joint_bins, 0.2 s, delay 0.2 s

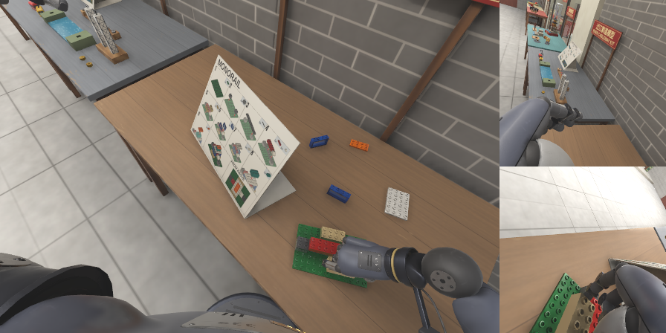R joints -19 45 -13 135 59 -68 -58, 288 -169 87, 20 -1 -98, 1 100 -1, 38, tips 15 11 125, 15 83 125, 7 45 62, -10 43 56, -22 42 51. L joints 13 79 40 139 67 -94 111, 420 369 560, 73 -39 -56, -52 -85 -8, 96, tips 15 12 123, 21 -106 124, 4 -106 125, -13 -107 122, -28 -104 102. Torso joints 780. Base. Head 13 55. Camera 120 16 680, 55 12 -82, 22 -98 0

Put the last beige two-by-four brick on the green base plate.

128 126 124 121 125 133 124 62 128 130 127 128 126 127 128 128 128 128 128 128 128 128 128 128 128 128 128 128 128 128 255 128 128 128 128 128 128 128 128 128 128 128 128 128 128 128 128 128 128 128 128 128
